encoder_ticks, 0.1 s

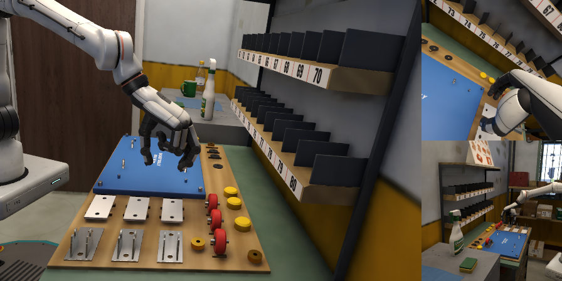R joints 9 2 106 10 46 -48, 635 -20 122, 0 0 -100, 97 24 0, 64, tips 22 23 177, 34 108 178, 9 108 178, -14 57 94, -30 55 84. Torso joints 351. Base. Camera 888 -692 423, -20 93 -31, 96 24 12
2153,2075,3250,2163,2569,1500,64,22,23,177,34,108,178,9,108,178,-14,57,94,-30,55,84,351,0,0,2048

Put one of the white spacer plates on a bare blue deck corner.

2190,2137,3216,2227,2562,1391,63,22,26,177,34,107,178,9,107,178,-14,57,93,-30,55,85,351,0,0,2048
